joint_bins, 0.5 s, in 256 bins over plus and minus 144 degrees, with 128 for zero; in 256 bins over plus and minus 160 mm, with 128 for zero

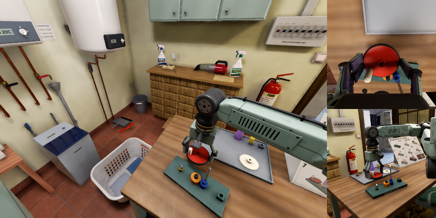R joints 56 109 -75 127 113 -90 75, 578 72 919, 1 -1 -100, -4 -100 1, 91. Torso joints 606. Base. Camera 233 43 1354, 72 40 -57, 49 -87 0

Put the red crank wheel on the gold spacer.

124 128 132 135 130 128 173 181 129 128 128 128
